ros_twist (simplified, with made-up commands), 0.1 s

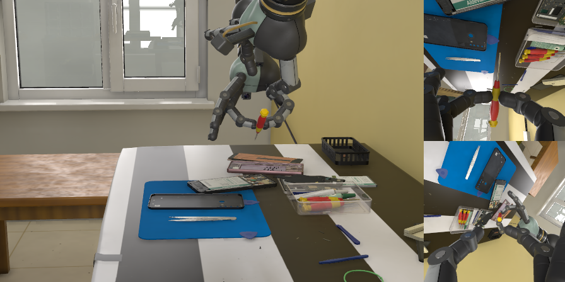R 436 -160 940, -6 70 -71, -56 57 61, 30, tips 0 -25 145, 23 101 131, 0 23 147, -23 101 131. L 451 -1 833, 0 -61 -79, 100 3 -3, 6, tips 0 14 129, 23 -78 145, 0 -10 130, -23 -78 145. Base. Camera 322 -1054 1051, 4 97 -22, 100 -4 0

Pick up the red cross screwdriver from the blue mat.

right_twist: {linear: {x: 0.028, y: 0.099, z: 0.014}, angular: {x: 0.11, y: 0.46, z: -0.53}}
right_gripper: {position: 0.030}
right_thumb: {thumb_x: 0.000, thumb_y: 0.000, thumb_z: 0.000}
right_index: {index_x: 0.000, index_y: 0.000, index_z: 0.000}
right_middle: {middle_x: 0.000, middle_y: 0.000, middle_z: 0.000}
right_ring: {ring_x: 0.000, ring_y: 0.000, ring_z: 0.000}
left_twist: {linear: {x: 0.011, y: 0.054, z: 0.026}, angular: {x: -0.26, y: -0.06, z: -0.08}}
left_gripper: {position: 0.000}
left_thumb: {thumb_x: 0.000, thumb_y: 0.000, thumb_z: 0.000}
left_index: {index_x: 0.000, index_y: 0.000, index_z: 0.000}
left_middle: {middle_x: 0.000, middle_y: 0.000, middle_z: 0.000}
left_ring: {ring_x: 0.000, ring_y: 0.000, ring_z: 0.000}
cmd_vel: {linear: {x: 0.000, y: 0.000}, angular: {z: 0.00}}
